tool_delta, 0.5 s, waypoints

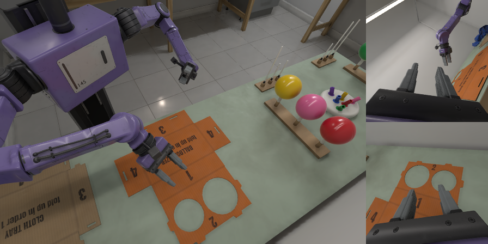R -1 580 211, 66 66 -37, -56 10 -82, 50. L 28 582 650, -15 -49 -86, -39 83 -41, 40. Base. Camera 714, 3 82 57, 100 -3 0

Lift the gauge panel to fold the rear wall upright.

R511494596459507521500 L509554490444542526500 B500500500
